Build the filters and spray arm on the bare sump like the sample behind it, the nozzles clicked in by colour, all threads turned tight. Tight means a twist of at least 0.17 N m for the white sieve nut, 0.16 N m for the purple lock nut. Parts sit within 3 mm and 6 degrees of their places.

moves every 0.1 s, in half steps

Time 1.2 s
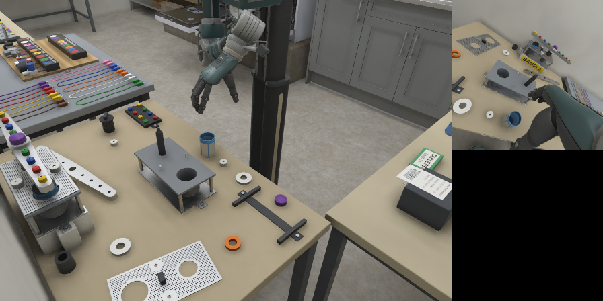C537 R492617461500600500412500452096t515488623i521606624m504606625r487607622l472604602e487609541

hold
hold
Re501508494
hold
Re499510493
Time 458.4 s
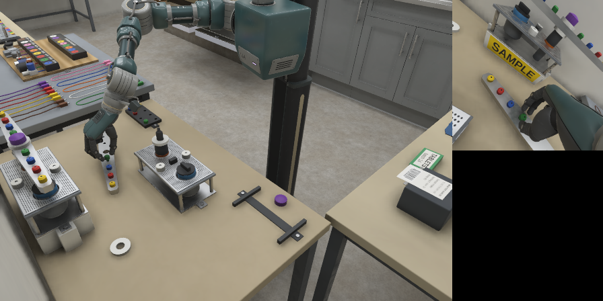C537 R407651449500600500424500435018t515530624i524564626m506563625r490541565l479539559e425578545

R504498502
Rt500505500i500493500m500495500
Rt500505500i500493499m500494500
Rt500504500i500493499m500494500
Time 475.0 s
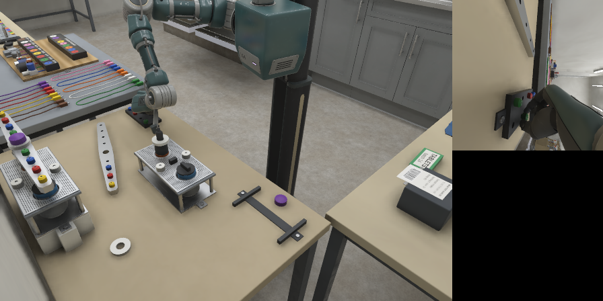C537 R427656517508569572401497514004t514533625i515561626m506544568r490541560l478540554e427569538

Rt500498500i500502500
Rt500497500i500502500
Rt500497500i499503500
Rt500495500i499506500m500500502r500500502l500500502
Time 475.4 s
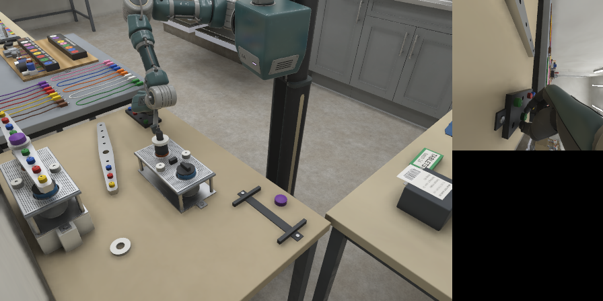C537 R427656517508569572401497514009t514530625i515563626m506544568r490541560l478540554e427569538

Rt501496500m500499504r500500503l501499504
Rt501498500i500502500r500500503
Rm500499504l501499503
Rm500500502r500500502
Rm500500502r500500502l500500502
hold
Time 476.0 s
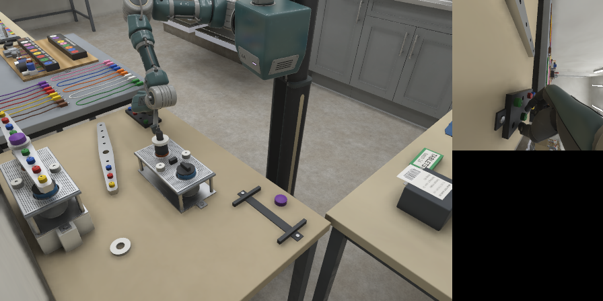C537 R427656517508569572401497514012t515527625i515567626m507543573r490541565l479539559e427569538

R503498500r500500502
R503492500r500499501
R503480500r500499501
R502472499
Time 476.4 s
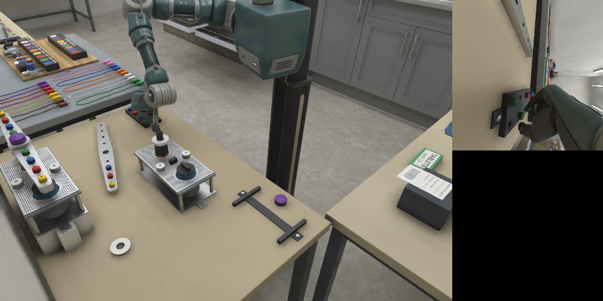C537 R427654517508569572401497514012t515527625i515567626m507543574r490540566l479539560e427568539

R502468499
R502474499
hold
hold
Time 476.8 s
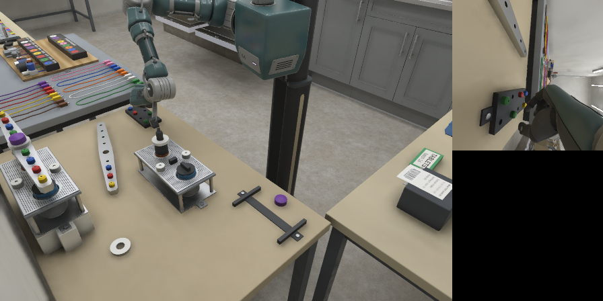C537 R427650517508569572401497514012t515527625i515567626m507543574r490540566l479539560e428564540

hold
Rt500499500i500502500m500500501
Rt500491501i500511502m499501512
Rt500477502i501524502m498512533
Rt500467499i504532499m498539547
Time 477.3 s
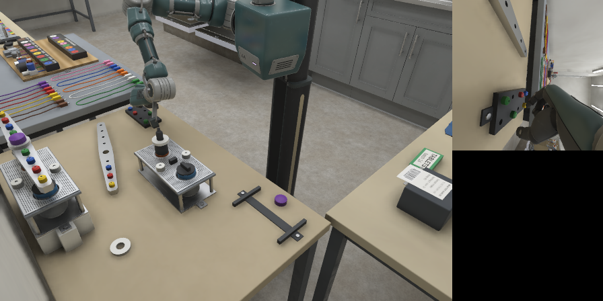C537 R427650517508569572401497514037t514513627i515584628m505547596r490540566l479539560e428564540

Rt501469497i508526497m498559538
Ri507517496m501548518
Ri505507498m502529503
Rm502511500
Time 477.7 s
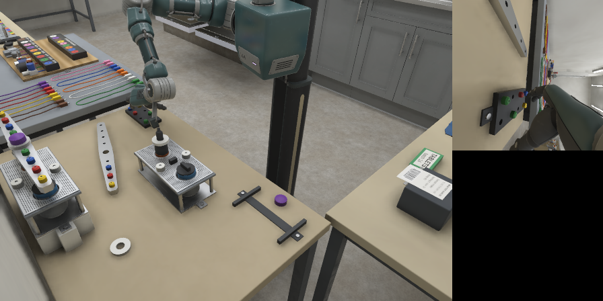C537 R427650517508569572401497514096t515488623i523605624m506603625r490540566l479539560e428564540

hold
hold
R503490500496502501500t500505501i500490501m500493500
R504484502490506503500t500511501i500484501m500489499
R502486503480512503500t499513501i500485501m500489500
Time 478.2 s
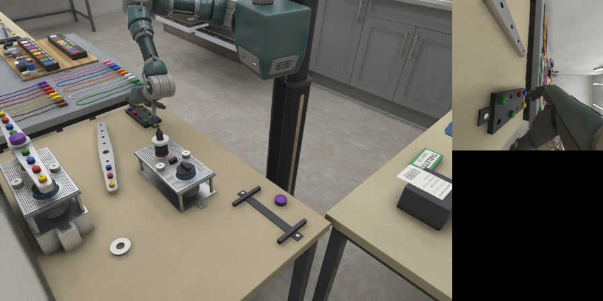C537 R427648517509572569401497516090t516493624i524596625m506600625r490540566l479539560e427563542

R501492504473516504500t499513500i500487500m500488500
R501496504469518506500t500512500i500487500m500487500e493488549
R504498505468520508500t500513500i500488500m500488500
R505500503468520508500t500513500i500488500m500488500
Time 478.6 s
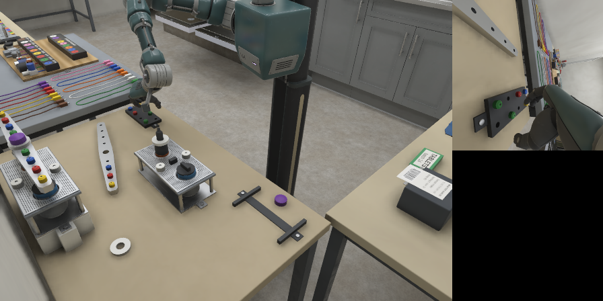C537 R427648518513585551404498529058t515509624i524579625m506584625r490540566l479539560e426561552

R502500503469518509500t500511500i500488500m500488500
R501500504470518511500t500510500i500495500m500488500
R504500505470518511500t500509500i500495500m500489500
R504500505469518512500t500508500i500497500m500495500
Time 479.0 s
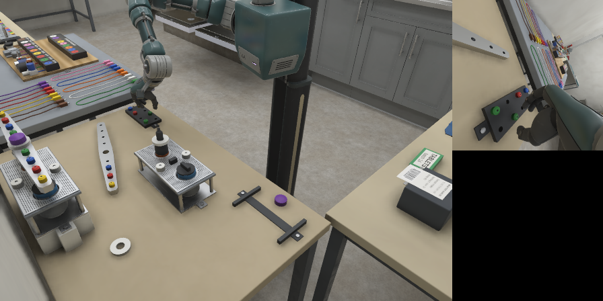C537 R427648518512595529409499541033t515522624i524570625m506570625r490540566l479539560e425561562

R504500505470520514500t500503500m500497500
R504500505471520515500i500499500e502500534
R505502503473518514500t501506498i500496499m500495499r500500499l500500499
R505506503479514512500t500502500i500499500m500499500r499500500l501500500
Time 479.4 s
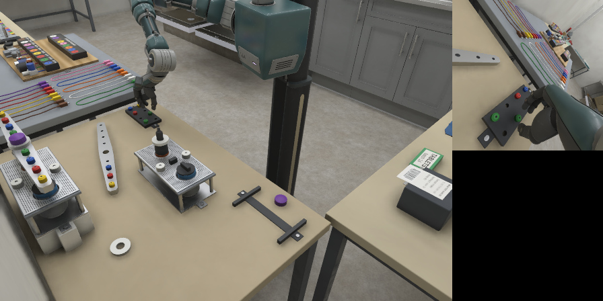C537 R427649518505600507415500553026t515526624i524567625m506567625r490540566l479539560e425561569

R504512502486510508500t500505499i500497499m500498499r500500499l500500499
R503510500494504505500t500498501i500502501m500502501r500500501l500500501
hold
hold
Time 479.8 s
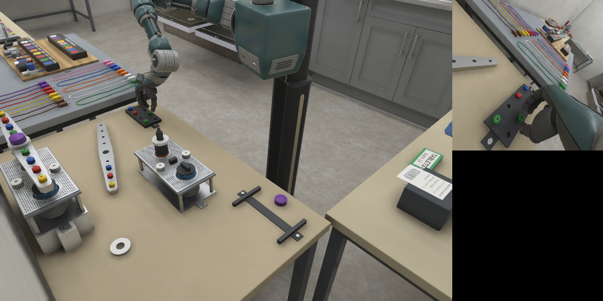C537 R427651518501600500418501557024t515527624i524567626m506567626r490540566l478539560e425563571

Rt500499500l501500500
R503500500
R503514500
R503528500
R502530499
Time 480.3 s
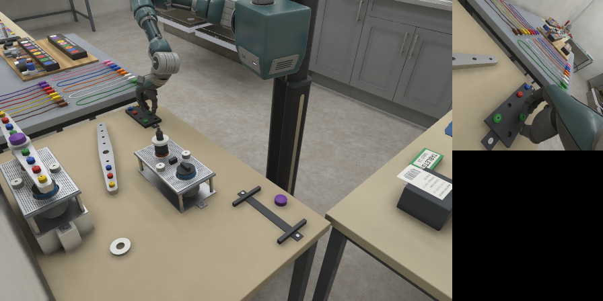C537 R427654518501600500418501557025t515527624i524567626m506567626r490540566l479539560e424565570

R503522500e496526501
R503512500
hold
Ri500501500m501500500
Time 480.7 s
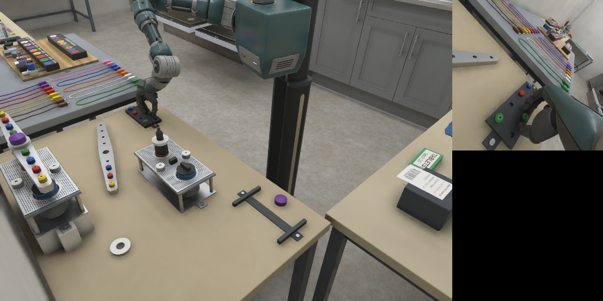C537 R427655518500600500418500557025t515527624i523566625m506566625r490540566l479539560e424568571

hold
Rt500502500i500497500m500497500
Rt500508500i500496500m500495500
Rt500510500m500495500
Rt500505500i500495500m500495500
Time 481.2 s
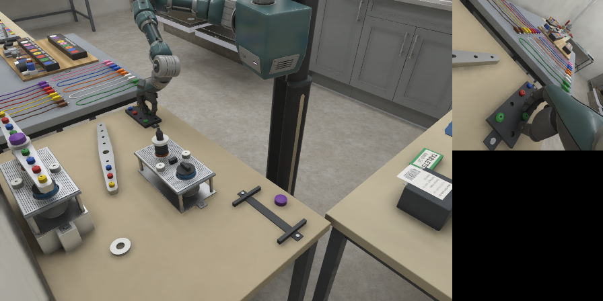C537 R427655518501600500418501557017t515530625i523563625m507562625r490540566l479539560e424568571

Rt500506500i500495500m500495500
Rt500506500i500495500
Rt501504499i500499500m500499499r500500499
Rt501509497i500499499m500498498r500500498l500500498
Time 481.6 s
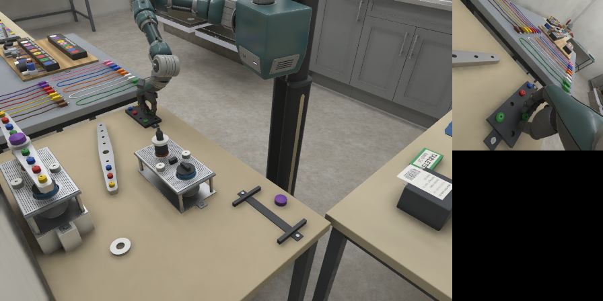C537 R427655518501600499418502557014t515530625i523559625m507559625r490540566l479539560e424568571

Rt500506499i500498500m500498500r500500499l500500499
Rt500508499m500498500
Rt500503499i500501500m499500500r500500501l500500501
Rt501506498i500500499m500498498r500501500l501500500
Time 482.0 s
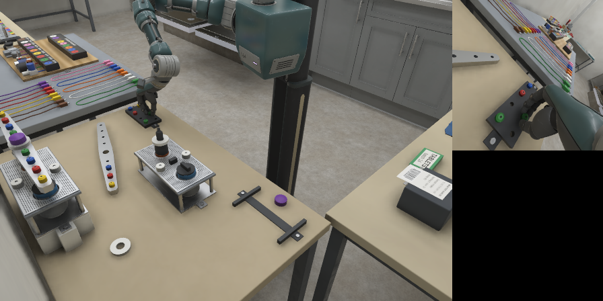C537 R427655518501600499418501557011t515533625i524558625m506559625r490540566l479539559e424568571

Rt501510497i499498499m500496498r500500497l500500498
R502508503m500496498l501500497
R502498503i499497499r500500497
R501488502t501510497i500497499m499496498r500500497l501501497
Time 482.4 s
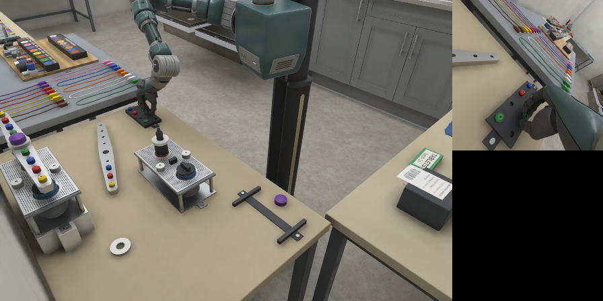C537 R427655518501600500418501557009t515535624i523558625m506558625r490540562l479539556e424568571

R501470494501498502500
R498456481500496503500i500496499r500500497l500500498
R490460449500488500500t500508498m500495498r500500497l500500498
R481470418500482500500
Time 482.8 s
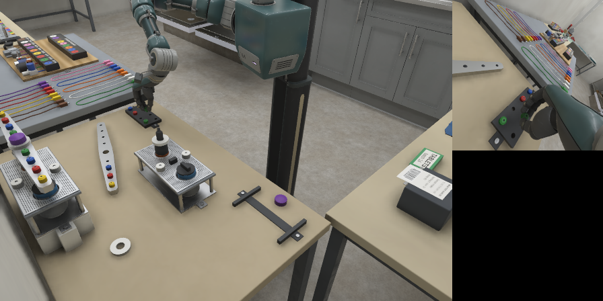C537 R425648511501600500415501552008t515535624i524558625m506558625r490540559l479540553e425564570

R473480399500478500500e500488433
R474488393500478500500r500501498l500501498e503492426
R472494392500478500500e504500425
R474496393498478501500e507506425
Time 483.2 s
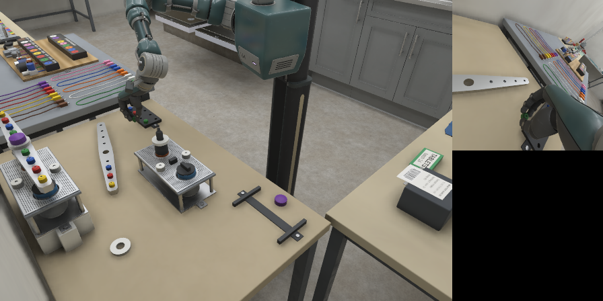C537 R419646489502600501408501538008t515535624i524558625m506558625r490541557l479541551e425563554

R471498393498478501500r499501499l500501499
R471500393498478501500
R472504392498478501500
R474506393498478501500t499508498r500502499
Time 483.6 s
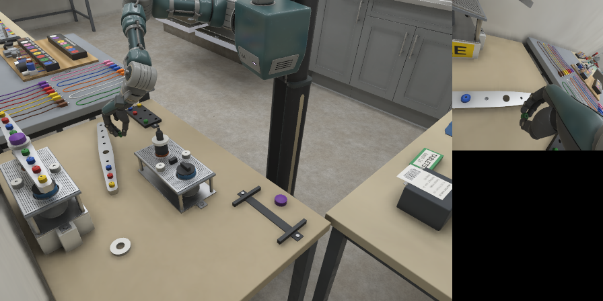C537 R413646467501600501403501523008t515535624i524558625m506558625r490541556l478542551e427566539

R473510396498478501500e521524430
R474514403498480501500e523526433
R483522427498484501500e520526445
R489526455498488501500e513528464
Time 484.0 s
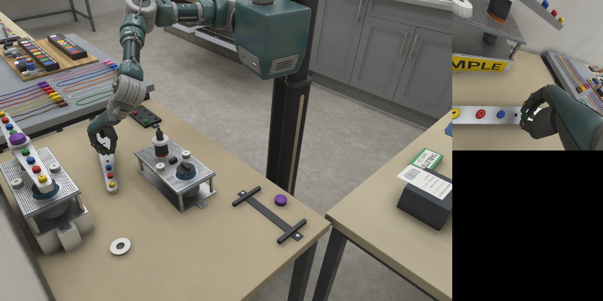C537 R409649449501600501401501510008t515535624i524557625m506559625r490543555l478542551e432571526

R495520481
hold
hold
hold
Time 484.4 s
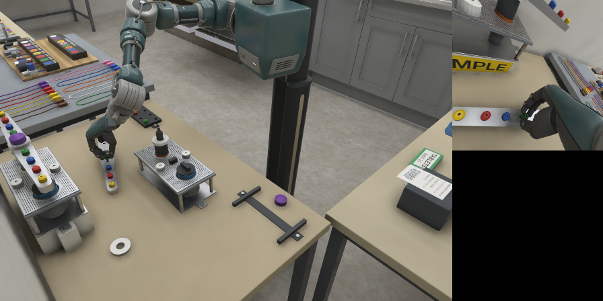C537 R408651448501600500400501509008t515535624i524557625m506559625r490543555l478542551e433573524

hold
R500500500499500496500
R497502500498500494500t500506498m500496498
R497504500498500494500t500505498i499498499
Rr500500501l500500501
